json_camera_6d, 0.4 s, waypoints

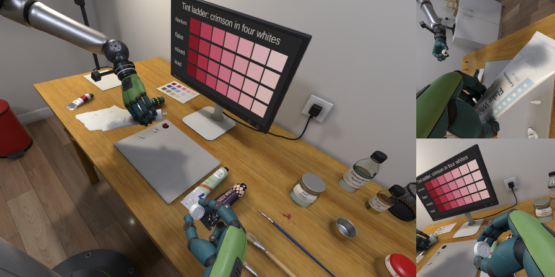R -17 137 358, -51 -27 82, 79 -52 32, 20, tips 15 27 125, 25 62 125, 6 62 125, -10 43 56, -22 42 51. L -206 -72 656, 42 66 62, -13 -63 76, 40, tips 16 -20 124, 21 -75 125, 4 -74 125, -12 -72 121, -28 -71 109. Camera 520, 13 -72 -68
{"right": {"position": [-0.017, 0.137, 0.358], "rotation": [-0.334, -0.811, -0.481, 0.792, -0.517, 0.323], "gripper": 0.020, "thumb": [0.015, 0.027, 0.125], "index": [0.025, 0.062, 0.125], "middle": [0.006, 0.062, 0.125], "ring": [-0.010, 0.043, 0.056], "little": [-0.022, 0.042, 0.051]}, "left": {"position": [-0.206, -0.072, 0.656], "rotation": [-0.896, 0.403, 0.184, -0.127, -0.633, 0.764], "gripper": 0.040, "thumb": [0.016, -0.020, 0.124], "index": [0.021, -0.075, 0.125], "middle": [0.004, -0.074, 0.125], "ring": [-0.012, -0.072, 0.121], "little": [-0.028, -0.071, 0.109]}}

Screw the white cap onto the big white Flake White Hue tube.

{"right": {"position": [-0.011, 0.145, 0.343], "rotation": [-0.681, -0.337, -0.651, 0.501, -0.862, -0.078], "gripper": 0.005, "thumb": [0.017, 0.044, 0.120], "index": [0.023, 0.053, 0.123], "middle": [0.006, 0.056, 0.123], "ring": [-0.010, 0.042, 0.056], "little": [-0.021, 0.042, 0.051]}, "left": {"position": [-0.185, -0.049, 0.618], "rotation": [-0.886, 0.286, 0.364, 0.131, -0.599, 0.790], "gripper": 0.025, "thumb": [0.015, -0.041, 0.119], "index": [0.020, -0.063, 0.123], "middle": [0.005, -0.068, 0.123], "ring": [-0.012, -0.069, 0.121], "little": [-0.027, -0.071, 0.109]}}
